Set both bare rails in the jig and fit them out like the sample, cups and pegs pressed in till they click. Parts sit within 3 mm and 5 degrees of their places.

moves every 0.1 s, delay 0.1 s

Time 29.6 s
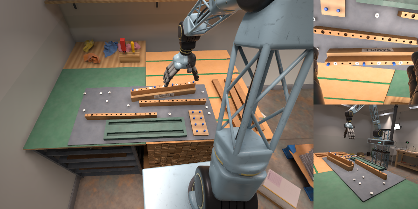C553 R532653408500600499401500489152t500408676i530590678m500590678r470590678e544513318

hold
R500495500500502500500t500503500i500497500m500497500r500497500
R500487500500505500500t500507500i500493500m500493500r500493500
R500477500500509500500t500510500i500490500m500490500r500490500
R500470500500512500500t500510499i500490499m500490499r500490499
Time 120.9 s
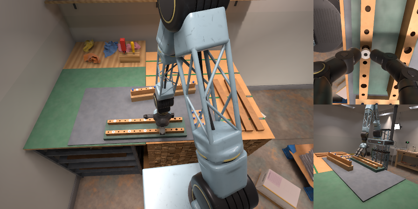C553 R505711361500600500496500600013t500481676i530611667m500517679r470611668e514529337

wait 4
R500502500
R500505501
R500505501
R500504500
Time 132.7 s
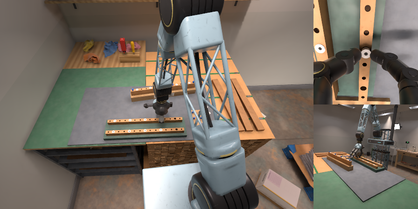C553 R504713381500600500496500600013t500481676i530611668m500517678r470610668e514535345

hold
R500500500
hold
Rt500502499
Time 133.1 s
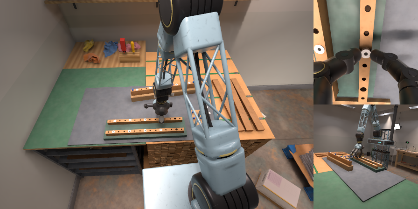C553 R504713381500600500496500600013t500481676i530611668m500517678r470610668e514535345

R500501500t500501500m500499500
R500501499t500499500m500501500
R500502499
Rt500499500m500501500
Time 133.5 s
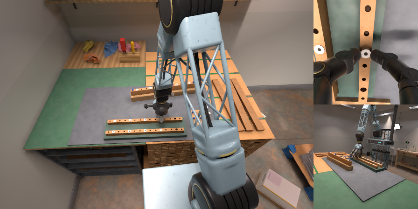C553 R504713381500600500496500600015t500480676i530611668m500518678r470610668e514535345

R500501500t500499500m500501500
Rt500497500m500503500
R500495502t500496500m500505500
R500489505t500496500i500502498m500503500r500503498
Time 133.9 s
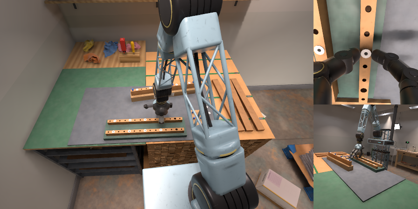C553 R504714381500600500496500600019t500478676i530611668m500520678r470610668e514535345

R499489512i500508494r500508494
R499494517i500511492r500509494
R499500516r500508494
R499504510i500506495r500506496
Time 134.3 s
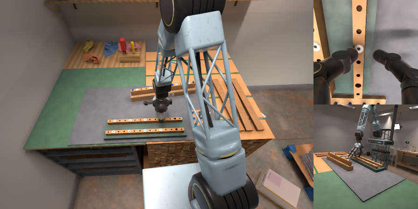C553 R504711387500600500496500600024t500475676i530621660m500523678r470618662e515535344

R499507504i500504497r500506496
R500509500
R501510500r500502498
R500512500t500499500
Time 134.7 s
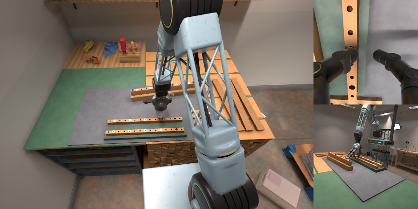C553 R503712388500600499496501600023t500476675i530625657m500523678r470624658e515537347

R500511501
hold
Rt500497503
Rt500497503
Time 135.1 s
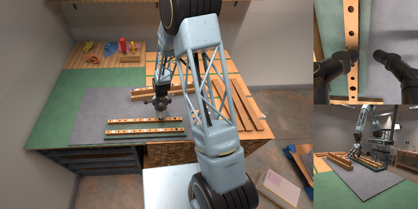C553 R503713388500600498496502600022t500477674i530625657m500523678r470624657e515537348

R501509501t500496503
R501504501
R501499502t500496504
R505494502t500496503
R512490503
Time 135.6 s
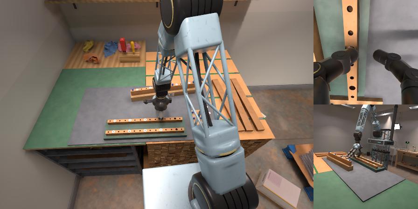C553 R504712388500600499496501600025t500474677i530624657m500523678r470624657e516536346

R527489507t500501500
R540492512t500502499
R549496515t500502498
R551500516
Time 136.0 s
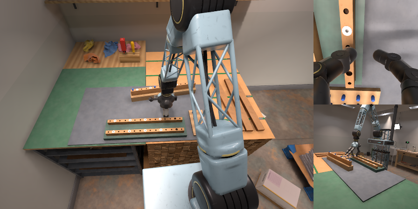C553 R519708393500600500496500600025t500474677i530624657m500523678r470624657e526533346

R550502516t500501499
R550504516
R551505516
R551505515
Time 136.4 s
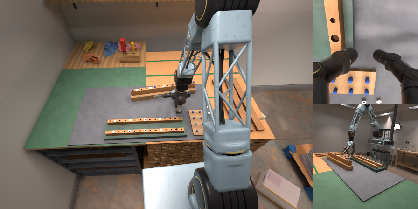C553 R540709399500600500496500600024t500475676i530624657m500523678r470624657e541536351

R551505515
R550506515
R550506516
R550507515
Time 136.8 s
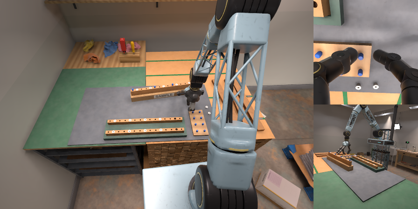C553 R558711405500600499496500600024t500475676i530624657m500523678r470624657e555540354

R550508515
R549509515
R548512514
R545514513
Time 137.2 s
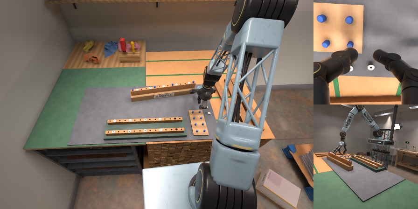C553 R579715411500600499496501600024t500475676i530624657m500523678r470624657e569546357

R532515509
R518514505
R506508502
R502503501
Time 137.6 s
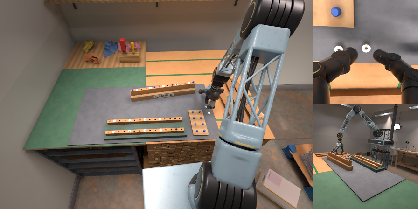C553 R591721414499600499496501600024t500475676i530624657m500523678r470624657e576552360

hold
hold
R499506500
R499512500
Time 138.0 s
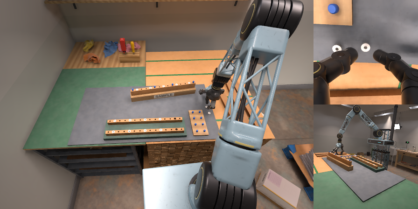C553 R591723415500600500496500600024t500475676i530624657m500523678r470624657e576552361

R499514500
R500511500t500502500m500498500
R500507499t500505500m500494500
R500504499t500505500
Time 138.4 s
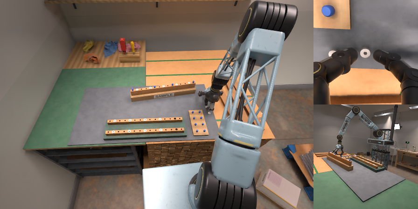C553 R591727415500600500496500600021t500476676i530624657m500521678r470624657e576556363

Rt500505500m500494500
Rt500505500m500494500
Rt500502500m500498500
Rt500503499i500499501m500495498r500498502
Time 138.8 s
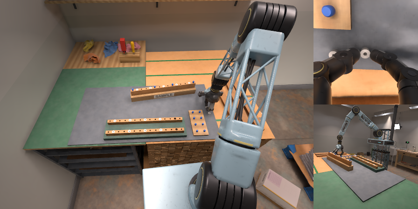C553 R591727415500600500496500600014t500479676i530624657m500516679r470624657e576556363

R499501500i500496503r500495504
R498494499t500505498i500495505m500493497r500494505
R493484497i500495504m500494498r500493506
R481475490i500493505r500494505
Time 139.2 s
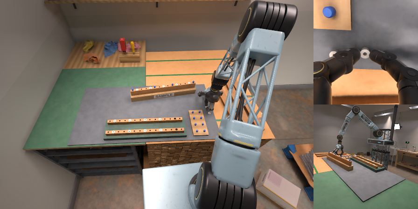C553 R590724414500600500496500600013t500479676i530620661m500516678r470619662e575553361

R468472483i500494505r500494505
R458476478i500494505r500494504
R454481477t500504499i500495503
R453485476i500499500
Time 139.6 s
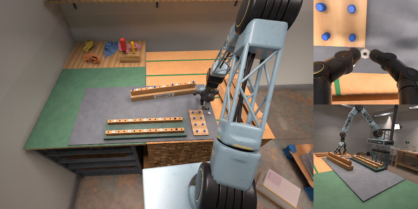C553 R572713405500600500496500600013t500480676i530611668m500516678r470611667e564542355

R453487475
R452489475i500499500
R452491475
R451492475
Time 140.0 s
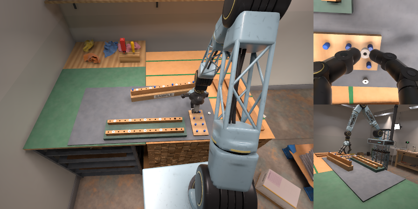C553 R552709394500600500496500600013t500480676i530610667m500516678r470611667e550534349

R451494474
R452497474
R455500476
R467506482
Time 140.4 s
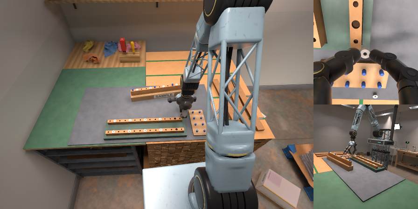C553 R532708384500600500496500600013t500480676i530610668m500516678r470611667e536530345

R480510490
R492508496
hold
hold
